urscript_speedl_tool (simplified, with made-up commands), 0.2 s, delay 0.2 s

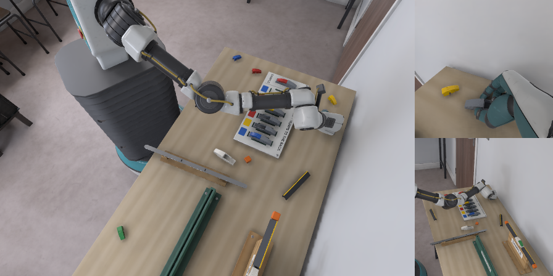R 435 806 493, 21 77 60, 94 0 -33, 8, tips 16 29 124, 16 62 125, 6 43 71, -9 40 62, -21 39 56. Base. Camera 825, -3 89 45, 100 4 0

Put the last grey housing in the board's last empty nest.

speedl(in_tool([0.081, -0.013, -0.094, -0.45, -0.06, 0.62]), a=5)
rq_move(255)
set_thumb([0.000, 0.000, 0.000])
set_index([0.000, 0.000, 0.000])
set_middle([0.000, 0.001, -0.014])
set_ring([0.000, 0.002, -0.008])
set_little([-0.003, -0.002, -0.006])
set_base([0.000, 0.000, 0.00])
